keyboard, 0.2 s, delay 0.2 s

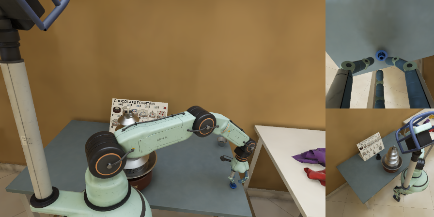R 436 847 795, 1 100 0, 81 0 59, 31, tips 0 -24 147, 20 12 147, -20 12 147. Base. Camera 913, 2 47 88, 100 -4 0

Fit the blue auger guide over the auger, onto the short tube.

> f14 x10 thumb 0 6 0 index -4 -3 0 middle 5 -3 0
